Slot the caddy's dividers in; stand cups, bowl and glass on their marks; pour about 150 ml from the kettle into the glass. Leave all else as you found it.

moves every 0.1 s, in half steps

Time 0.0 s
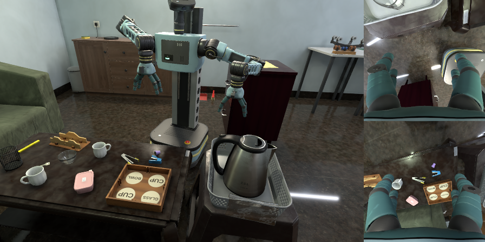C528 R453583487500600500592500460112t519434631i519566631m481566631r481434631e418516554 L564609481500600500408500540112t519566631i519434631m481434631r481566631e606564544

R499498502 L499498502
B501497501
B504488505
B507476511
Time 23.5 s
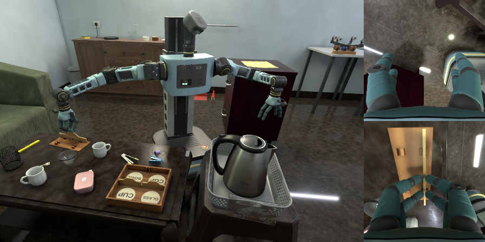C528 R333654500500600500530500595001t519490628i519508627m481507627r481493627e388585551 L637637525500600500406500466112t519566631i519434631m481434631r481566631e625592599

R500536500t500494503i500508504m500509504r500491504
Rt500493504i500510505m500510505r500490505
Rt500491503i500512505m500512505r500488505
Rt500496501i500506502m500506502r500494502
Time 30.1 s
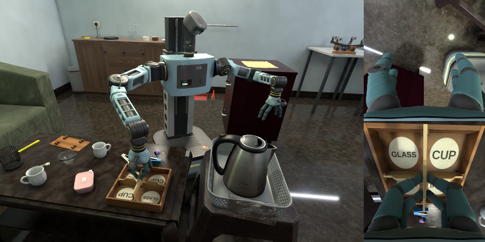C528 R453651407498600501401498513000t519493630i519508631m481507631r481492630e420575473 L637637525500600500406500466112t519566631i519434631m481434631r481566631e625592599

R500514500
R500514500
R499514502
R499516502
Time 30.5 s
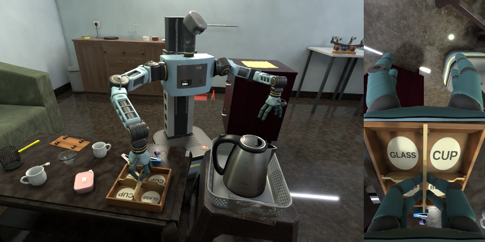C528 R453653407498600501401498513000t519493630i519508631m481507631r481492630e421576472 L637637525500600500406500466112t519566631i519434631m481434631r481566631e625592599

R499518502
R499518502
R499518502
R499518502
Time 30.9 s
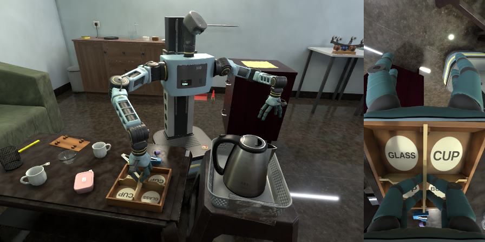C528 R453655407498600501401498513000t519493630i519508631m481507631r481492630e422577472 L638637525500600500406500466112t519566631i519434631m481434631r481566631e625592599

R499518502
R499518502
R499518502
R499518502
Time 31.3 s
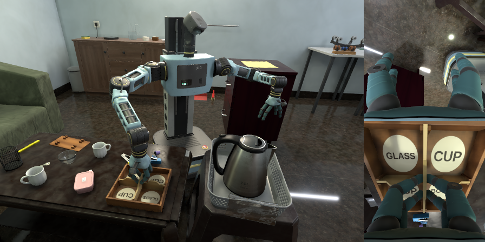C528 R453658407498600501401498514000t519493630i519508631m481507631r481492630e422578472 L638637525500600500406500466112t519566631i519434631m481434631r481566631e625592599

R499518502
R499518502
R499518502
R499516502
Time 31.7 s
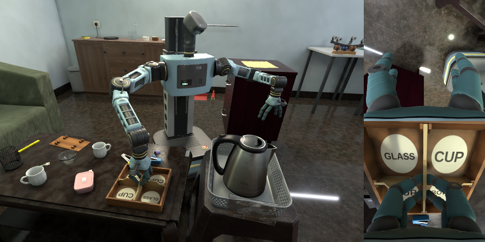C528 R453659407498600500401498513000t519493630i519508631m481508631r481492630e423579472 L638637525500600500406500466112t519566631i519434631m481434631r481566631e625592599

R500500500
hold
hold
hold
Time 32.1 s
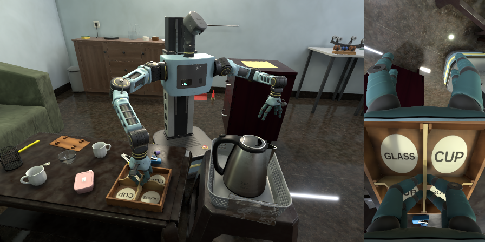C528 R453659407498600501401498513000t519493630i519508631m481508631r481492630e423579472 L638637525500600500406500466112t519566631i519434631m481434631r481566631e625592599

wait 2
R499502502t500525484i500461469m500462469r500536472
Rt500512494i500480489m500480489r500519490
Rt500499500i500501500m500501500r500499500
Rt500498500i500503500m500503500r500497500
Rt500496500i500504500m500504500r500496500
Rt500487500i500512500m500513500r500487500
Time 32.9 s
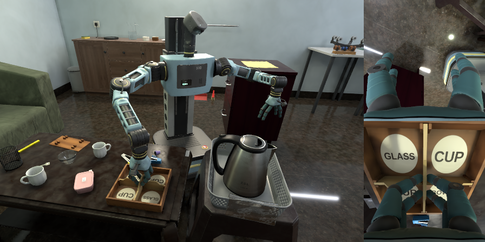C528 R453660407498600501401498513005t519490631i519512631m481511631r481489630e423579472 L638637525500600500406500466112t519566631i519434631m481434631r481566631e625592599

Rt500473499i500525499m500525499r500474500
R499498502t500466500i500533500m500533500r500466500
Rt500469500i500531500m500532500r500469500
Rm500521500
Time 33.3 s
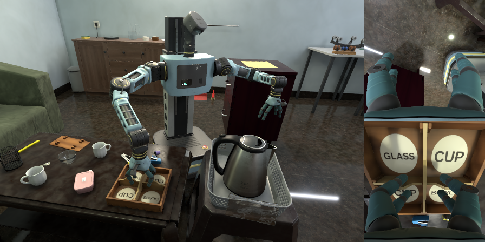C528 R453660407498600501401498513068t519456631i519541632m481541632r481459631e423579472 L637637525500600500406500466112t519566631i519434631m481434631r481566631e625592599

Rt500492500
hold
hold
R499484502
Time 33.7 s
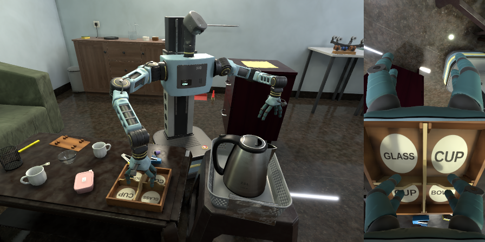C528 R453660407498600501401498513087t519448631i519551631m481551631r481449631e423579472 L637637525500600500406500466112t519566631i519434631m481434631r481566631e625592599

R499462502r500499500
R499446502
R499440502
R498456499
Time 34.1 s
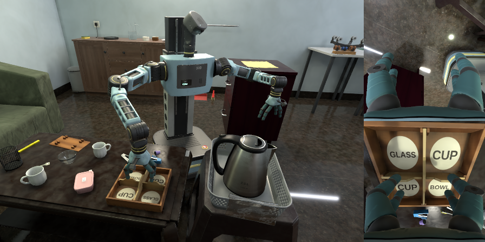C528 R453651407498600500401498513087t519448631i519551631m481551631r481448631e420576473 L637637525500600500406500466112t519566631i519434631m481434631r481566631e625592599

R500474500
hold
R499496502
hold
hold
